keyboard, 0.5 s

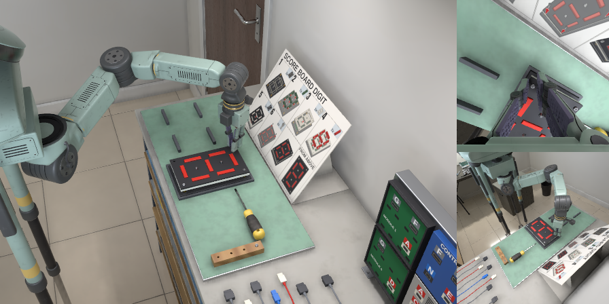R 19 1048 1200, 0 100 0, 77 0 -64, 15. Base. Camera 1115, 0 67 74, 100 0 0

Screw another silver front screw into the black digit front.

> a7 q64
